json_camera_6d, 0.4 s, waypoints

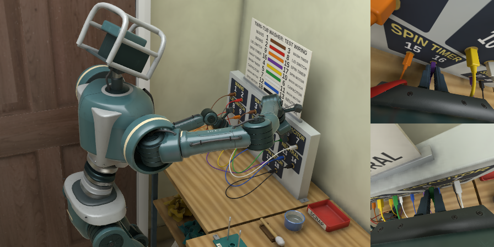R 373 54 1833, 35 60 72, 38 61 -69, 11. L 254 84 2120, 74 54 41, 39 15 -91, 11. Base. Camera 1149, 5 -87 -49
{"right": {"position": [0.373, 0.054, 1.833], "rotation": [0.855, -0.518, 0.017, 0.384, 0.612, -0.691], "gripper": 0.011}, "left": {"position": [0.254, 0.084, 2.120], "rotation": [0.550, -0.829, 0.101, 0.392, 0.149, -0.908], "gripper": 0.011}, "base": [0.000, 0.000, 0.000]}

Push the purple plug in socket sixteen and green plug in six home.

{"right": {"position": [0.375, 0.055, 1.833], "rotation": [0.851, -0.525, 0.009, 0.386, 0.614, -0.689], "gripper": 0.026}, "left": {"position": [0.254, 0.084, 2.120], "rotation": [0.548, -0.830, 0.100, 0.392, 0.149, -0.908], "gripper": 0.026}, "base": [0.000, 0.000, 0.000]}
